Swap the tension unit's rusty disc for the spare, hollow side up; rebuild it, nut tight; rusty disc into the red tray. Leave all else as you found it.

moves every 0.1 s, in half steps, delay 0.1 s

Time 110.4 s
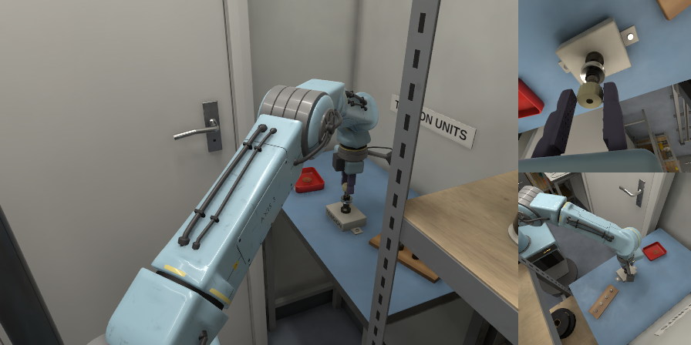C529 R554633450500600500519500402031e514559383

R501500502501486502469
R499502503
hold
hold
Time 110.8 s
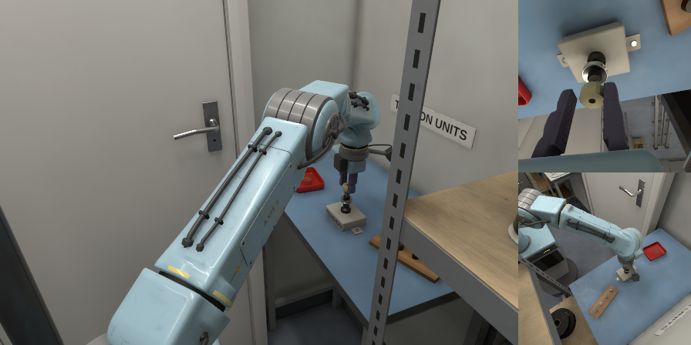C529 R554633451500600500530500405031e516560382

hold
hold
hold
hold
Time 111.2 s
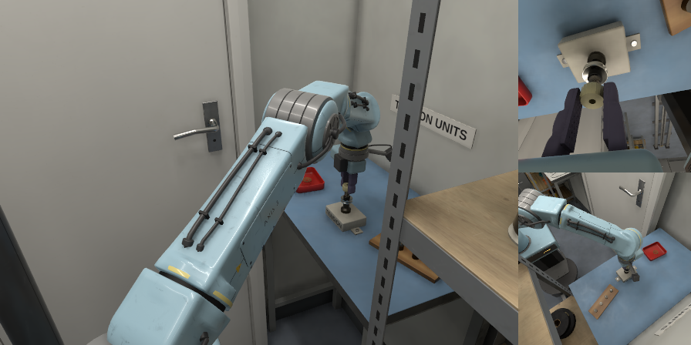C529 R554634451500600500530500405023e516560382

hold
hold
hold
hold
R497500499500528500500
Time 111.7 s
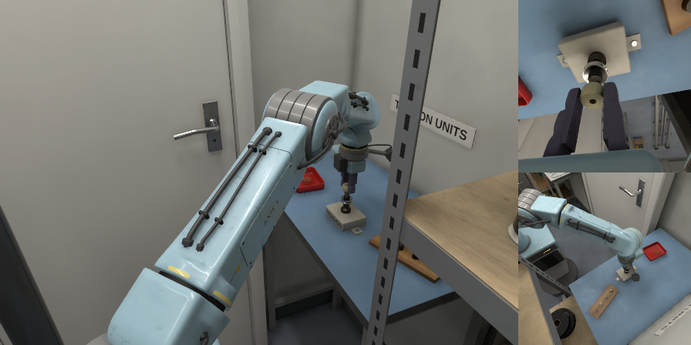C529 R554634451500600500530500405022e516560383

R493500499498558501500
R491500500498580501500
R489500501498596501500
R488500504497606499500
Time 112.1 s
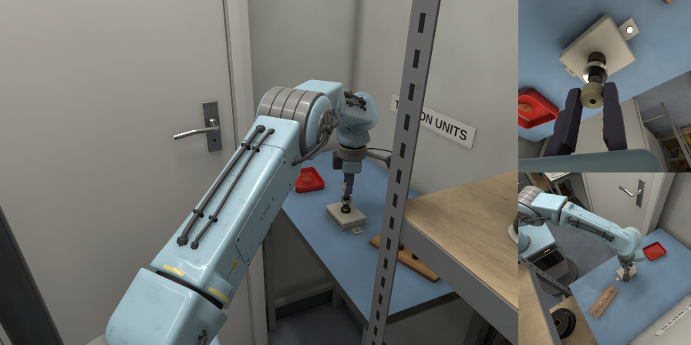C529 R553633451500600500483500401022e514559383

R489500505497606499500e469504518
R491500509498608501500e471510519
R492500511498610501500e474514520
R495500512498608501500
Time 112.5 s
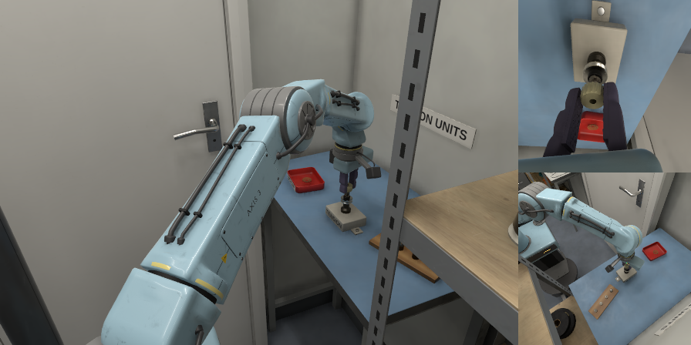C529 R551633452500600500417500444022e508559386

R497500513498610501500
R500500513498608501500
R502500513500608500500
R505502511500610500500
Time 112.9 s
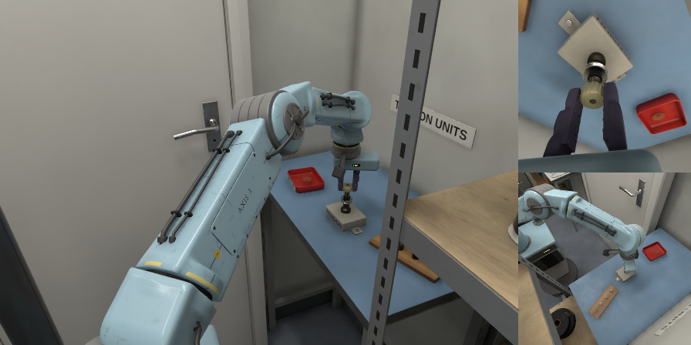C529 R550633454500600500403500524022e504563390

R507502510500608500500
R509502509500610500500
R511502508498610501500
R512502505498608501500
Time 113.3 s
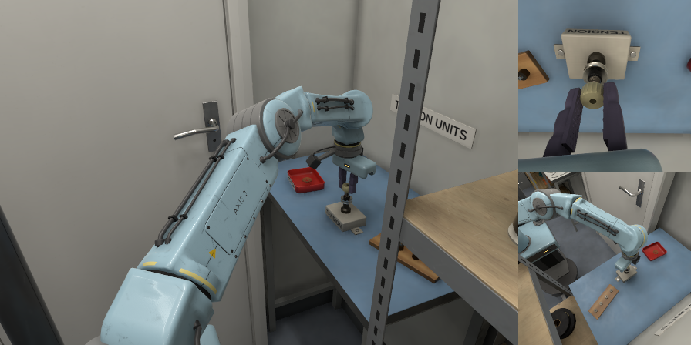C529 R551633456500600500452500588022e502567392

R513502503498610501500e496528506
R513502500497610499500
R512502496497608499500
R513502494499608498500
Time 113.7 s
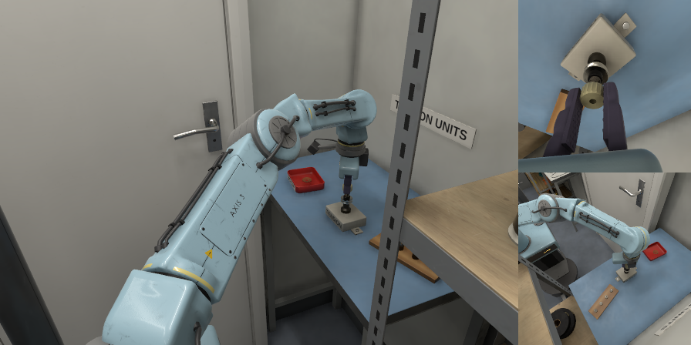C529 R554634457500600500531500595022e502573394

R512502492498610501500
R509502491498610501500
R505502488498608501500
R504502487498610501500
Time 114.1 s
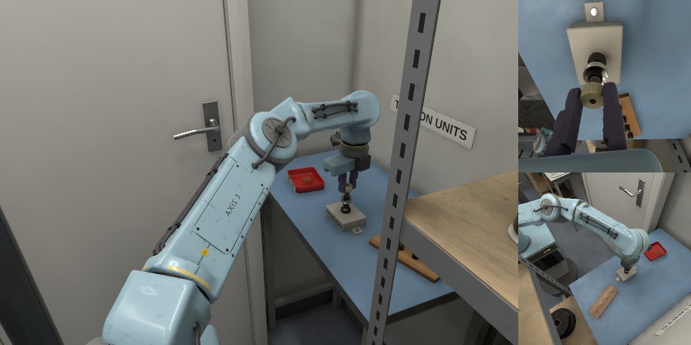C529 R555634455500600501591500541022e501574395

R502502486498610501500e480510510
R500502487498610501500e477516512
R496502488498610501500
R495502489498610501500
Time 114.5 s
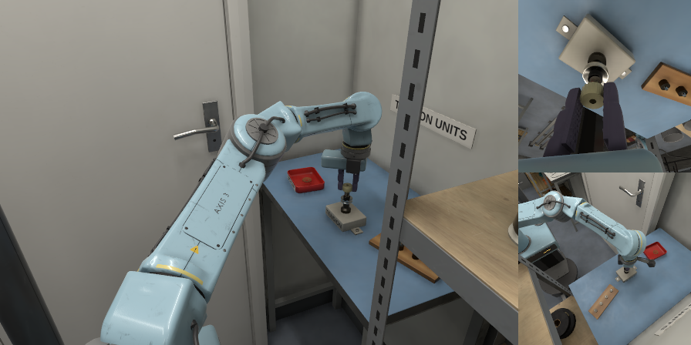C529 R556634453500600501592500460022e496576397

R493502490498606501500
R492502493498592501500
R493502495498572501500
R496502496498542501500
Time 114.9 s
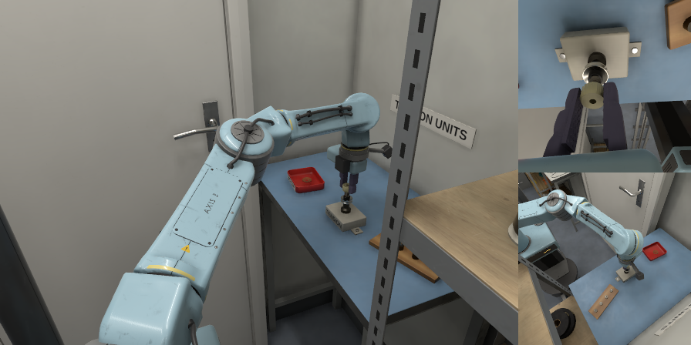C529 R554634451500600501541500409022e492578399

R497502499498514501500
hold
hold
R498502496498498501510
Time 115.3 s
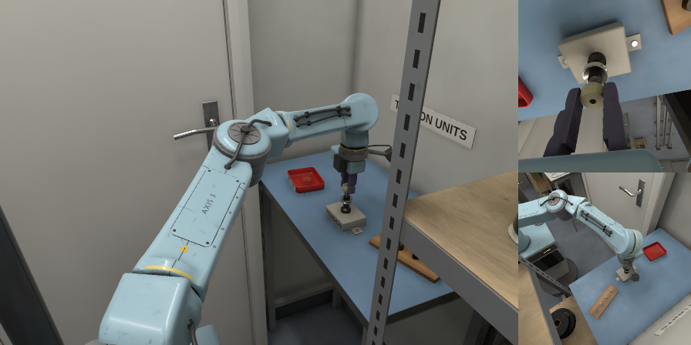C529 R554634451500600500529500404022e491579399

R500502496498494501508
R504500496500472500500
R509498500500444500500
R509500504500418500500
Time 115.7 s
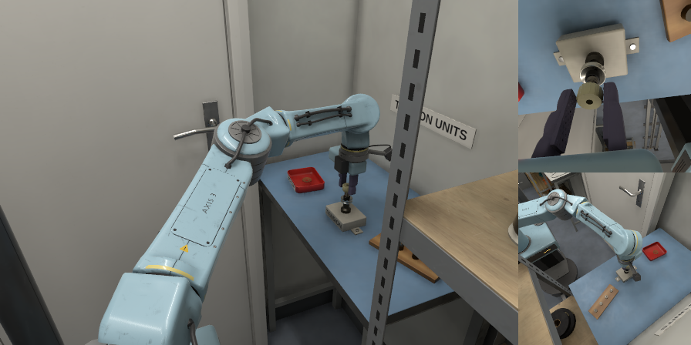C529 R554634450500600500543500410031e491578399

R511500508500402500500
R508498512500394500500e527496491
R506498513501390502500e526500489
R503502514501392502500
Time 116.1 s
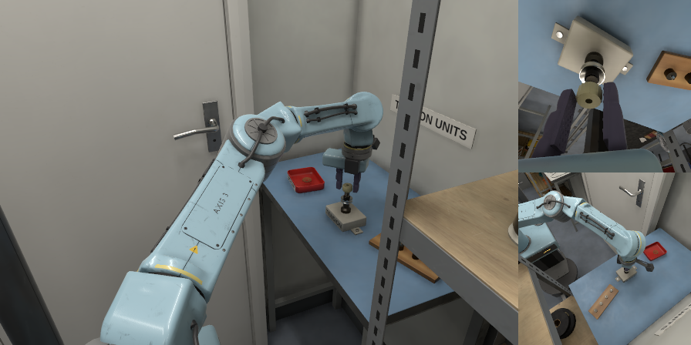C529 R556634452500600500593500463031e496576397

R502500513500392500500
R497500513500390500500
R496500513500390500500
R493500513503392501500
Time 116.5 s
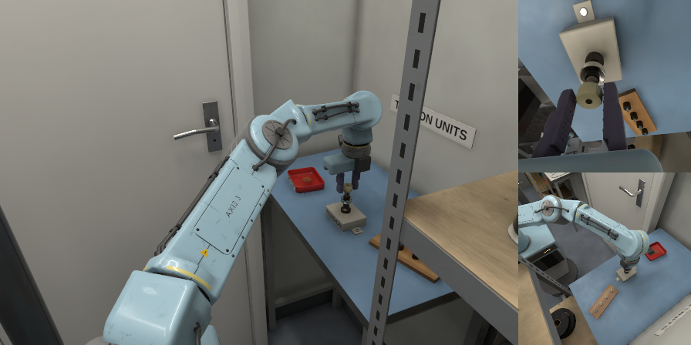C529 R556634455500600500590500544031e501576395

R489500510503392501500
R487498506500390500500
R487500505500390500500
R487500502500390500500
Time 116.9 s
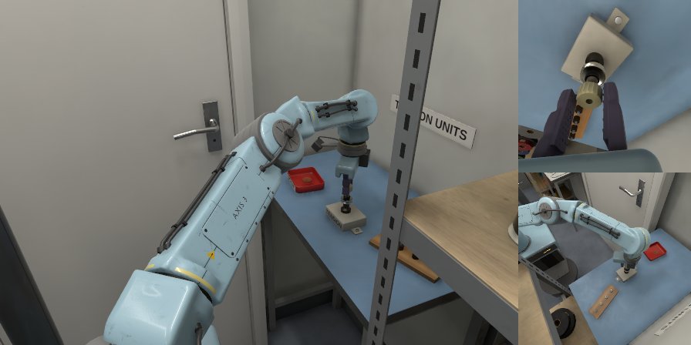C529 R554634457500600500529500596031e503574394

R486500498500390500500e490484498
R487500497500392500500
R487500496502390499500
R489498492502390499500
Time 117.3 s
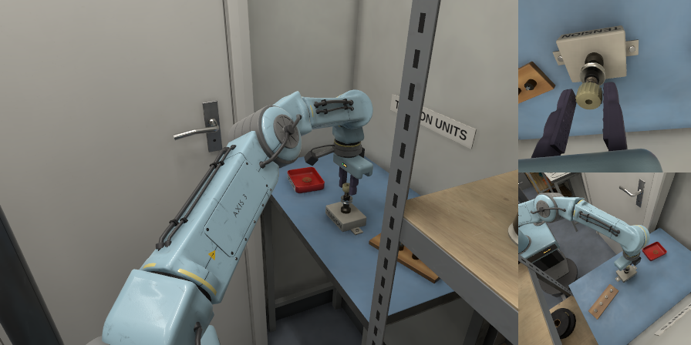C529 R551634457500600500449500586031e502571393

R490500489500390500500
R494500487500392500500
R497500486500390500500
R499500485500392500500
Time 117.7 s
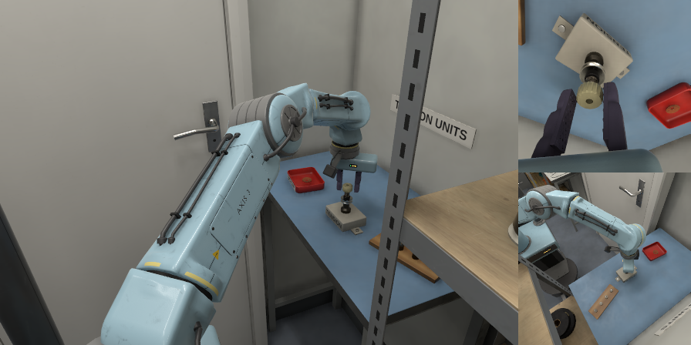C529 R549634455500600500402500520031e503564391

R502500486500392500500e511478486
R504498487503392501500e513480487
R506498490503392501500
R511500490500390500500
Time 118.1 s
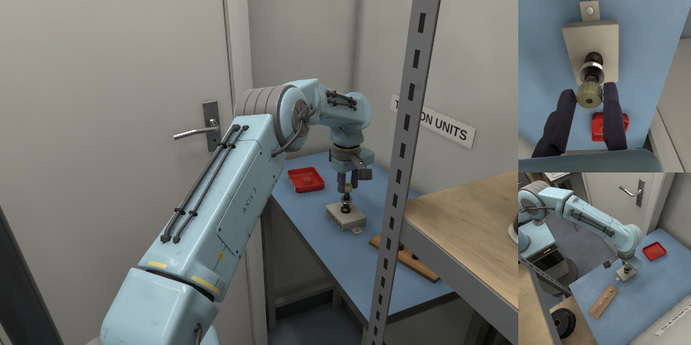C529 R550634452500600500418500442031e506559387

R512500492500392500500
R513500495502392499500
R513500498503398501500
R510500502501412502500
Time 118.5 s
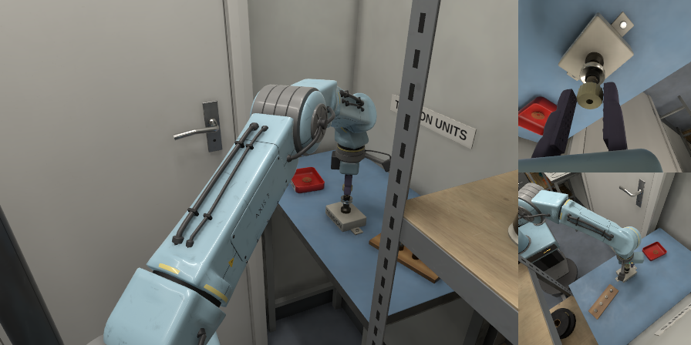C529 R553634450500600500487500401031e512558384

R508500503500430500500
R504500504500458500500
R502500504500486500469
hold
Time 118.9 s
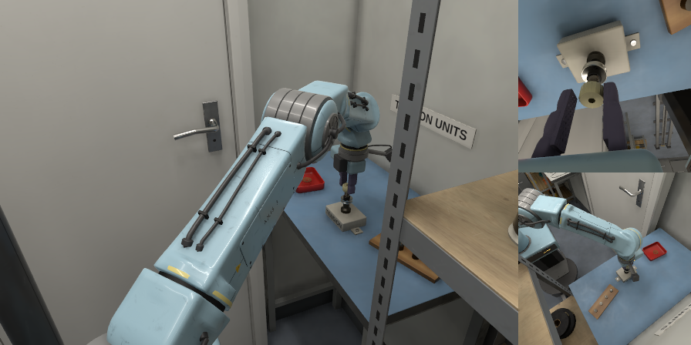C529 R554634451500600500530500405031e516560383

hold
hold
hold
hold
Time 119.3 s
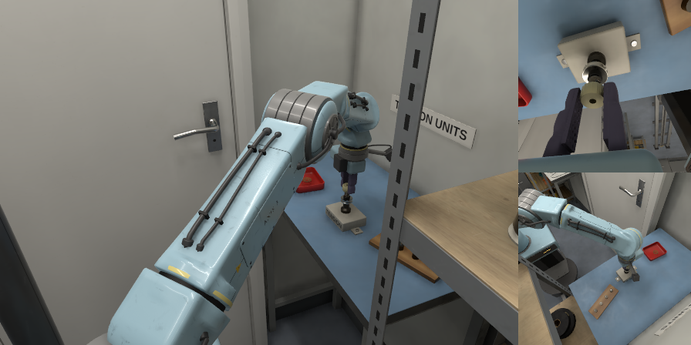C529 R554634451500600500530500405022e516560383

hold
hold
R497500499500528500500
R493500499500558500500
R491500500500580500500
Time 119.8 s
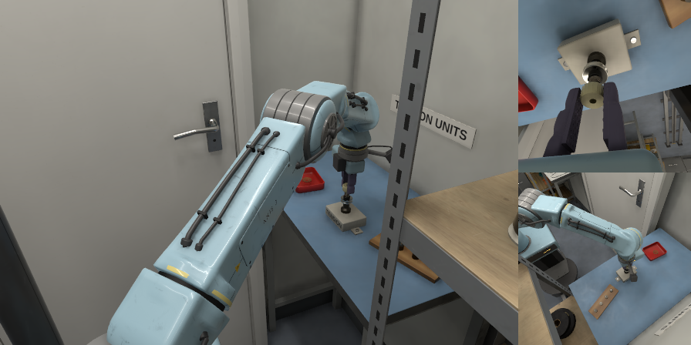C529 R554634451500600500515500401022e515560383

R489500501500596500500
R488500504500604500500e470496515
R489500505500608500500
R491500509498608501500
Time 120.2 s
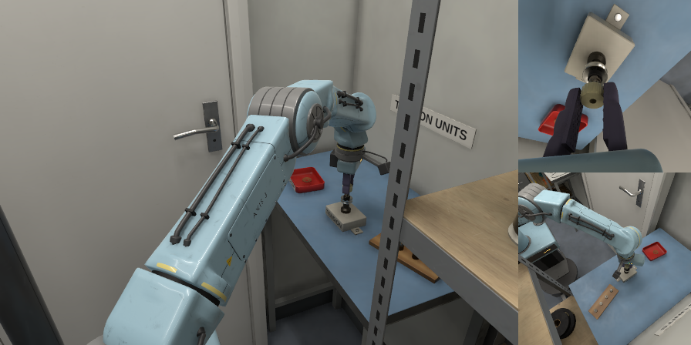C529 R552634451500600500446500416022e511559385

R494502510498610501500
R495502512497610499500
R497502513498608501500
R500502513498610501500
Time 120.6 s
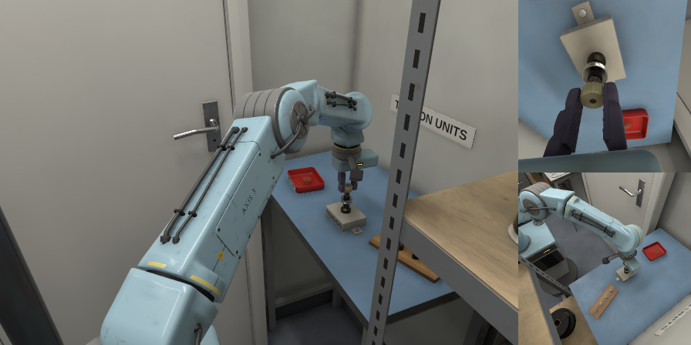C529 R550634453500600500401500483022e506560388

R502502513498610501500
R505502511500608500500
R507502510500610500500
R509502509498610501500e496534513
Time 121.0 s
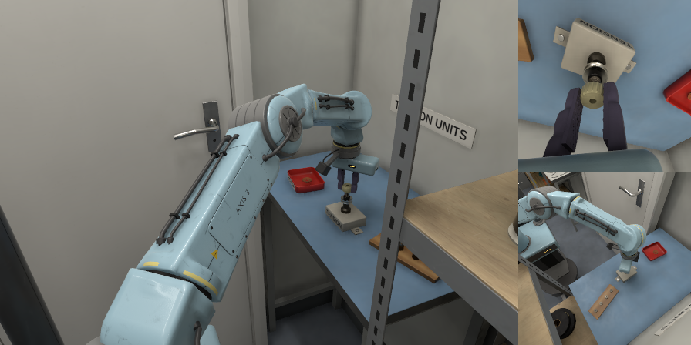C529 R551634455500600500421500561022e503565391

R511502508498608501500e495534512
R512502505500610500500
R513502503500608500500
R513502500497610499500
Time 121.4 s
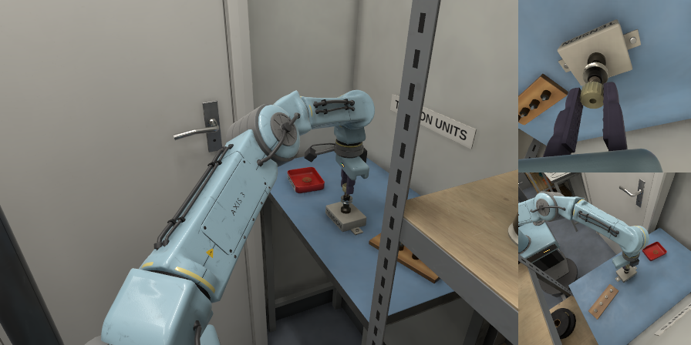C529 R552634457500600500492500600022e502570394

R512502496498606501500
R511502495498608501500
R510502493498610501500
R509502491498608501500
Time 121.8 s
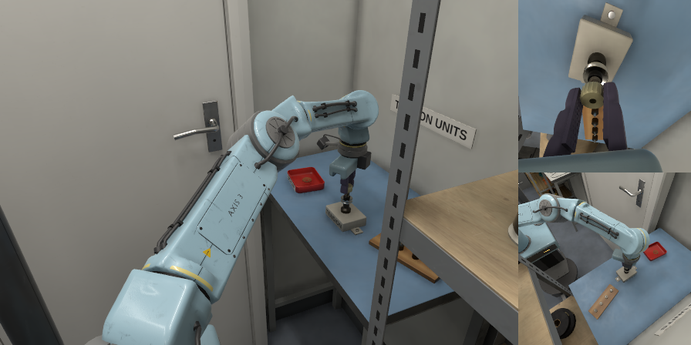C529 R555634456500600500568500573022e501574395

R505502488498608501500e486510507
R503502487498608501500e482510509
R503502487498608501500e481512507
R498502487498608501500
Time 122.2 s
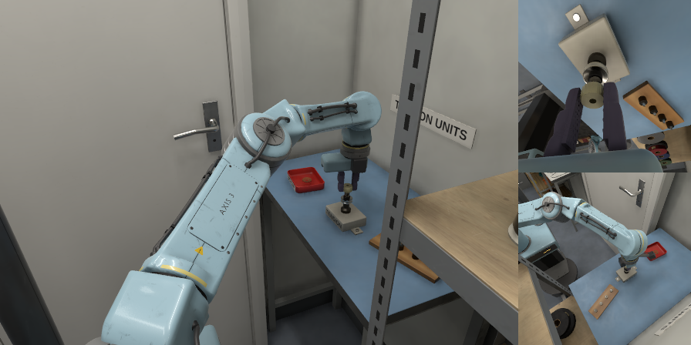C529 R556634454500600501600500500022e498575396

R496502488498608501500
R495502489498610501500
R493502490498606501500
R492502493498594501500
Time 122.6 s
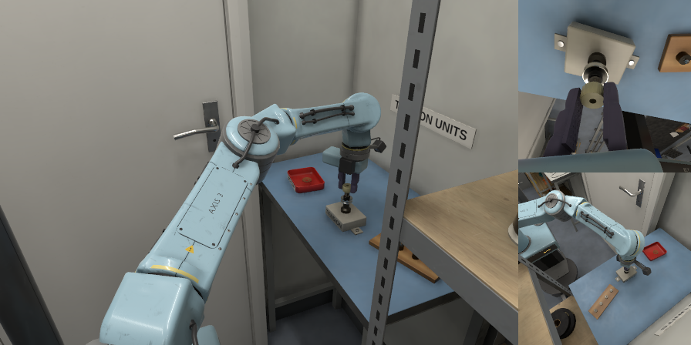C529 R555634452501600500568500427022e494577398

R493502495498574501500
R496502497498540501500
R497502499498514501500
R499502498
